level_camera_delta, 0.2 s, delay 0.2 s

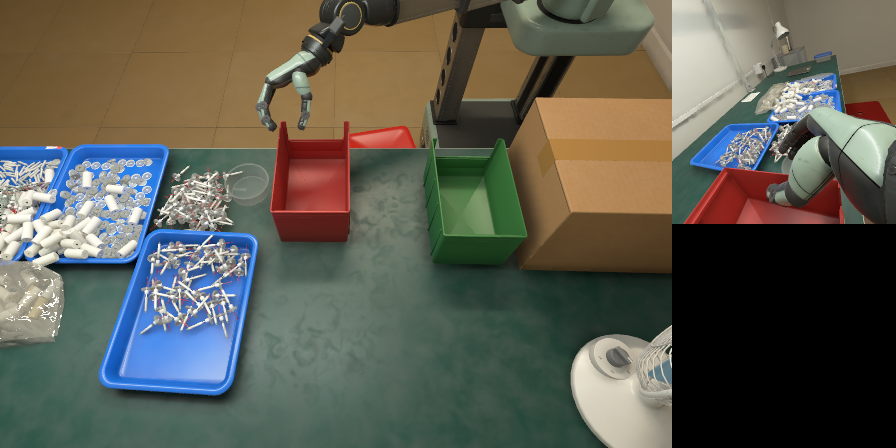R -106 576 573, 0 64 -77, -100 0 0, 44, tips 15 18 124, 21 76 126, 4 76 125, -12 76 121. Camera 759, -1 86 51, 100 1 0

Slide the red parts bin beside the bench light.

R476504504500502500501t500500500i500500500m500500500
